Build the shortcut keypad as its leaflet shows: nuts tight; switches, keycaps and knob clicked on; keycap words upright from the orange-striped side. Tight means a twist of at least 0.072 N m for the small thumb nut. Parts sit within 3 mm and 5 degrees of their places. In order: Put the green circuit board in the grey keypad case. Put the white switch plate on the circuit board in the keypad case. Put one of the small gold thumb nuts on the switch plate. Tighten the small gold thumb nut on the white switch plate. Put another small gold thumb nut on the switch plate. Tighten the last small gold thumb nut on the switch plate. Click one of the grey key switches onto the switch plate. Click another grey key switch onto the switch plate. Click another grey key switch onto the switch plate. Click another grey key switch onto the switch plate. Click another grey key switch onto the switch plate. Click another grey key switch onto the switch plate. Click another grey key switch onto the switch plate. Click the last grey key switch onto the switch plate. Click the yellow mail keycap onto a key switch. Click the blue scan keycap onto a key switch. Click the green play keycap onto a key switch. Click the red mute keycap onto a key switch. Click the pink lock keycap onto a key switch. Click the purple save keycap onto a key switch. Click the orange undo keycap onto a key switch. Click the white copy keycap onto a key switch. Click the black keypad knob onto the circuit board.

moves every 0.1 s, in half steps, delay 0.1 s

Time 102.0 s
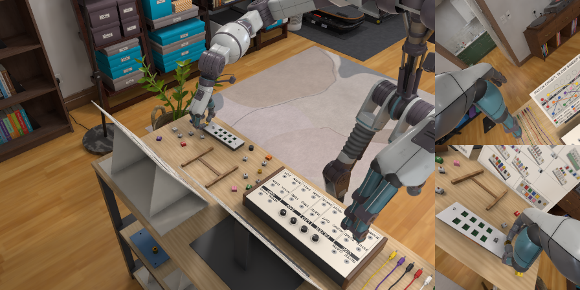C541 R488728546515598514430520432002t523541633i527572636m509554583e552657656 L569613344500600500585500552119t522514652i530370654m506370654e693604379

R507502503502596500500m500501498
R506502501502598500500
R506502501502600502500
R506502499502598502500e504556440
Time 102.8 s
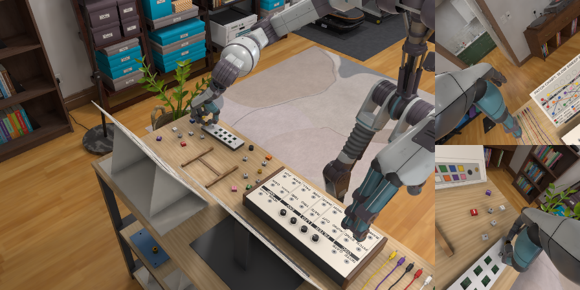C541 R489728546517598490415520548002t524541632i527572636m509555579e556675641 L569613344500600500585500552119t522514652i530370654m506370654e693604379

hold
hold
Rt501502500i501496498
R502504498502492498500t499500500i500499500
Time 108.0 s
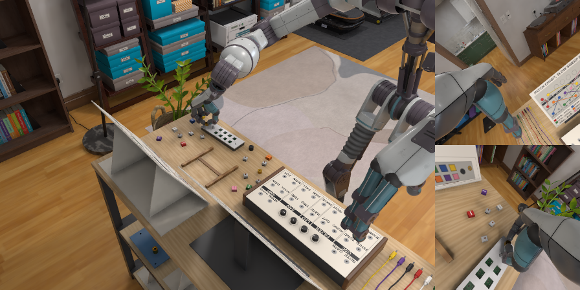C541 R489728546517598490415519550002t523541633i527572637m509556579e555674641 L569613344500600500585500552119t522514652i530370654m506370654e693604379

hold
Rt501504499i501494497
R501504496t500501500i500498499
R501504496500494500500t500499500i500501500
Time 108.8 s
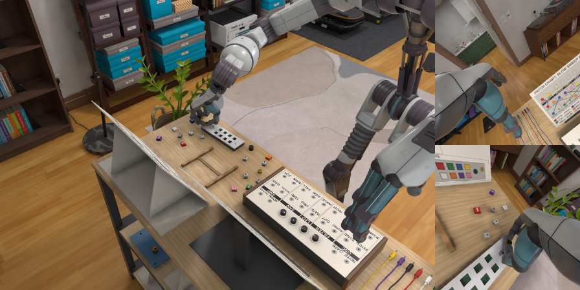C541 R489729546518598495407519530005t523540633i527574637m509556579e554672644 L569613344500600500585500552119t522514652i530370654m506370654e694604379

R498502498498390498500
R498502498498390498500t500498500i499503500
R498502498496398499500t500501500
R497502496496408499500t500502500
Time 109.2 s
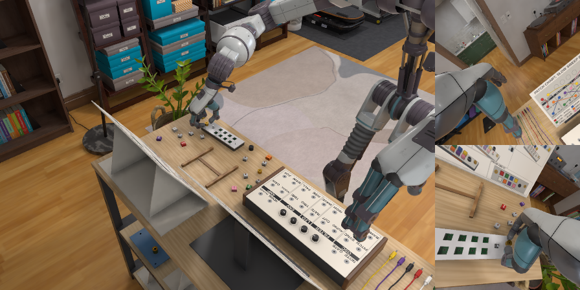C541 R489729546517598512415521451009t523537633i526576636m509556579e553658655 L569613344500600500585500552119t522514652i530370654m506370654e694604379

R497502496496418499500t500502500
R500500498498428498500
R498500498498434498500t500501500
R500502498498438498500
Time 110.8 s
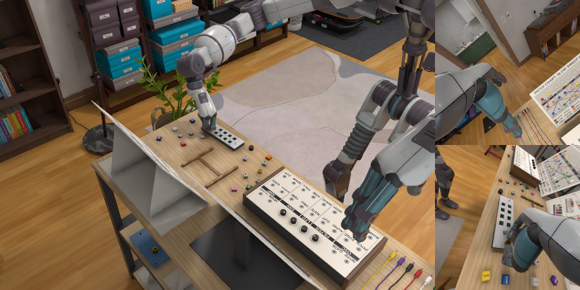C541 R488728545492598517541519411006t523539633i526576637m509555581e543655644 L569613344500600500585500552119t522514652i530370654m506370654e694604379

R500502500502508500500
R500500500500512500500i501494499
R500500502500530500500t501502500i500499499
R499502504500550500500t501505499i500497498m500500498
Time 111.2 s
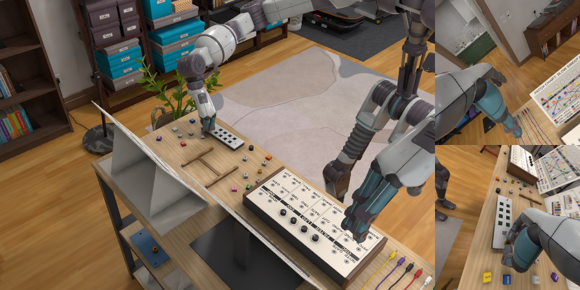C541 R488729545494598519535520408004t523539633i527571636m508554593e543655645 L569613344500600500585500552119t522514652i530370654m506370654e694604379

R499502504500568500500t501507497i501495496m501499496
R499500504498578500500
R499500504498578502500t502507498i502493497m500500496
R501500504498572502500i501493497m500500496e516488532
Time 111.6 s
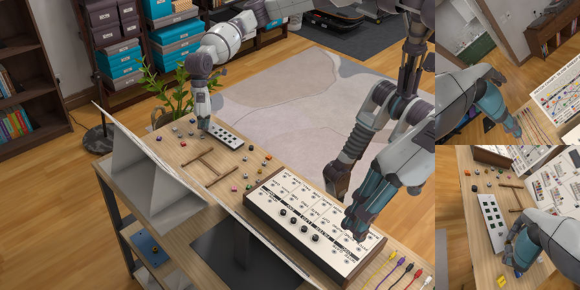C541 R488729546505598520482520404002t523541632i527572636m509554588e548654653 L569613344500600500585500552119t522514652i530370654m506370654e693604379

R501500504500566502500m500500496
R503502504500564500500m500500496
R503502504500566500500
R503502504500572502500m500500496
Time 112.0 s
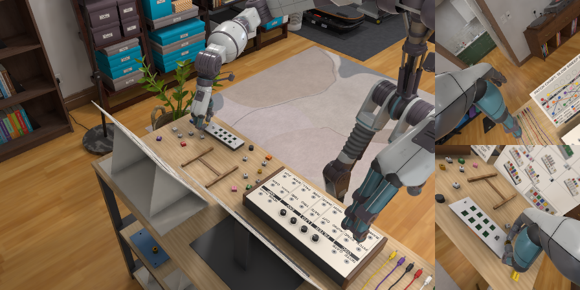C541 R488729546512598517445521419002t523541633i527572636m509554584e550653656 L569613344500600500585500552119t522514652i530370654m506370654e694604379

R505502503500582502500
R505502503500590502500m500500497
R505502503500596502500m500501498
R506502501502600502500e506548464
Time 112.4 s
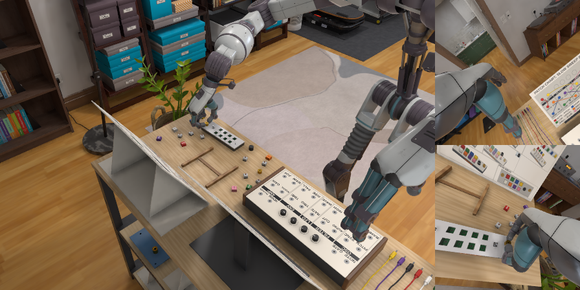C541 R488729547519598507409520463002t523541633i527572636m509554580e553657656 L569613344500600500585500552119t522514652i530370654m506370654e693604379

R506502501502600500500
R506502499502598500500
R506502499504586499500
R506502497504566501500
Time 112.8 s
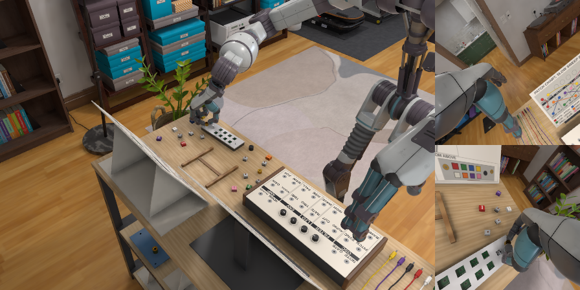C541 R489729547519598493407520529002t523541633i527572637m509555579e554667648 L569613344500600500585500552119t522514652i530370654m506370654e693604379

R504502497504538501500
hold
hold
hold
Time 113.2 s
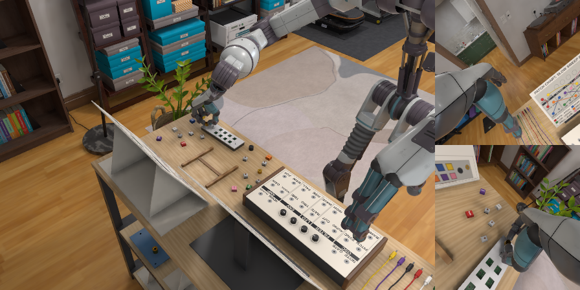C541 R490729547517598491416519551002t524541633i527572637m509555579e554673641 L569613344500600500585500552119t522514652i530370654m506370654e693604379

Rt501503499i501496498
R501502496500494500500t499500500i500499500e495492505
R499502496500474500500t500499500i500501500
R497502496500452500500
R498500498500424498500t501498500i500501500
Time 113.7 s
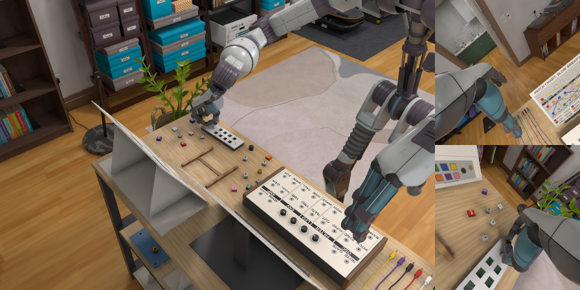C541 R490729546518598493411519541004t523541633i527574637m509555579e553670644 L569613344500600500585500552119t522514652i530370654m506370654e693604379

R498500498500402498500i500501500
R498502498498392498500t500497500i499503500
R497502496496394499500t500498500e494440548
R497502496496400499500t500499500i500503500
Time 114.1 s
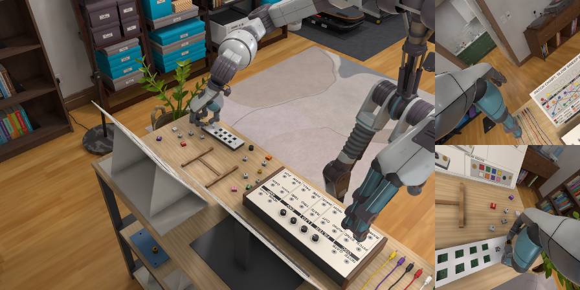C541 R489729546519598507405520476007t524538633i526575636m509555579e552659654 L569613344500600500585500552119t522514652i530370654m506370654e693604379

R497500496496408499500t500502500
R497502496496418499500t500502500i500502501
R498500498498426498500
R500500498498434498500i499501501
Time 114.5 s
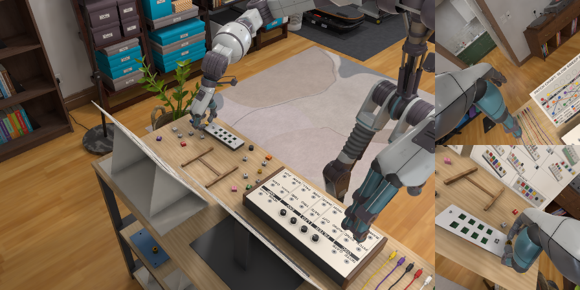C541 R488729546512598516437520425007t524539633i526577636m509555579e550653656 L569613344500600500585500552119t522514652i530370654m506370654e693604379

R500502498498438498500
R499502496498438498500
R499502496500436498500
R501502496500430498500
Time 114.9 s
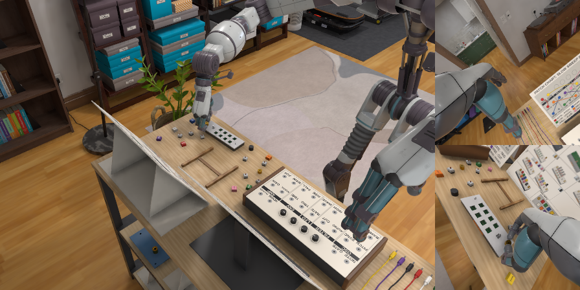C541 R488728546505598519477519405007t524539633i526577636m509555579e548652653 L569613344500600500585500552119t522514652i530370654m506370654e693604379

R502502498502422500500i500500501
R502502498502422500500
R502502498502430498500
R502502498502454498500
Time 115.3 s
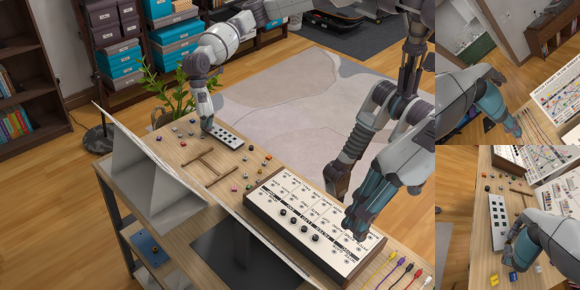C541 R488728545495598519522519404007t524539633i526577637m509555579e545654648 L569613344500600500585500552119t522514652i530370654m506370654e693604379

hold
R500502500502496500500
hold
hold
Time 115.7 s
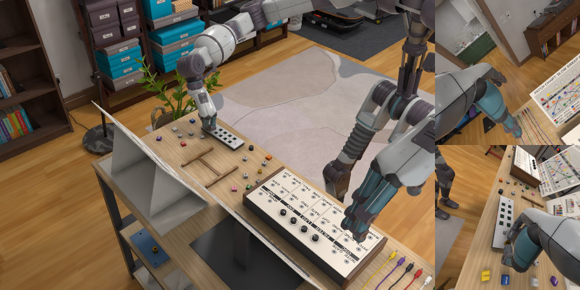C541 R488728545492598517542519411007t524539633i526577637m509555579e543654644 L569613344500600500585500552119t522514652i530370654m506370654e693604379

R500502502502502500500i500497499m500499510
R500502502502504500500t500500501i501494499m500499513
R500502502500508500500i501493499m500500512
R498502500500514500500i501494499
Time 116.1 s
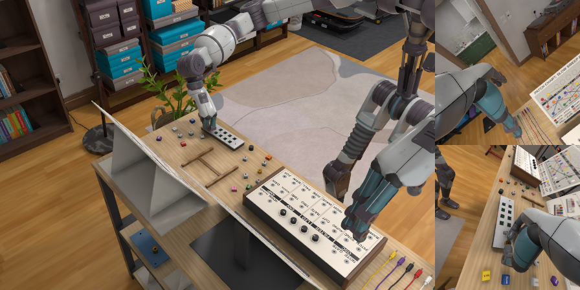C541 R488729545493598518540519411004t524539633i527573636m509554590e543654645 L569613344500600500585500552119t522514652i530370654m506370654e693604379

R498502502500532500500t500502499i500499499
R499502504500550500500t501504498i501497497m500500498e512488530
R499502504500568500500t501507497i501496497m500499496
R497500505500578500500i501494497
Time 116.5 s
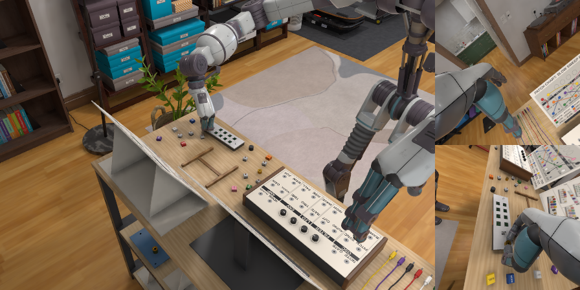C541 R488729545498598520516520403003t523540633i527572636m509554592e545653649 L569613344500600500585500552119t522514652i530370654m506370654e693604379

R499500504500578500500t502506498m500500496
R499500504498572502500i501493497m500500496
R501502504498568502500m500500496
R501500504500566502500m500500496
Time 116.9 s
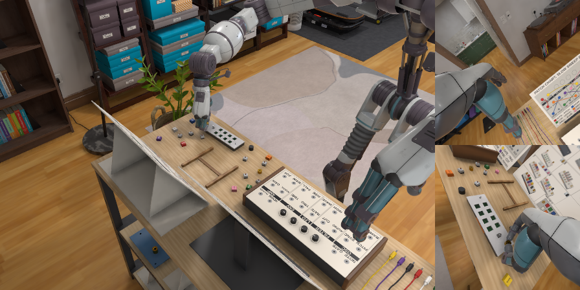C541 R488729546507598519470520407003t524540632i527572636m509554587e548652654 L569613344500600500585500552119t522514652i530370654m506370654e693604379

R501502504500566500500
R503502504500570502500m500500496
R503502506500580502500
R503502506500590502500m500500497
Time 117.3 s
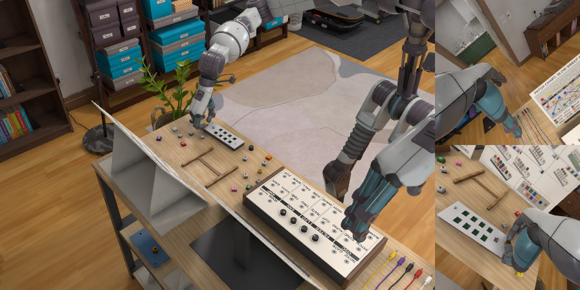C541 R488729546515598514431520431002t524541632i527572636m509554583e551653657 L569613344500600500585500552119t522514652i530370654m506370654e693604379

R505502503502596500500t501505499m500501498e506536477
R505502503502600500500
R504502501502602502500
R506504501502600502500m500501499
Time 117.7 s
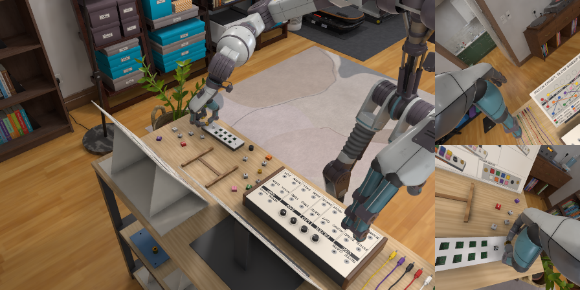C541 R489728547520598502403520487002t523541632i527572636m509555580e553660653 L569613344500600500585500552119t522514652i530370654m506370654e694604379

R506504499504586501500e498552441
R506504497504568499500
R504504497504540499500
hold
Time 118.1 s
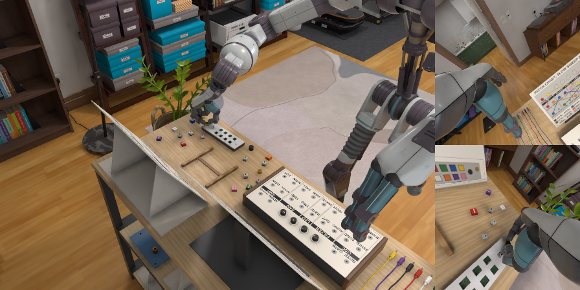C541 R490728547517598490415520548003t521541632i527571636m509556579e553671643 L569613344500600500585500552119t522514652i530370654m506370654e693604379

hold
hold
R502506498502498500500t502503499i500497498
R499506496502494500500t499500500i500499500
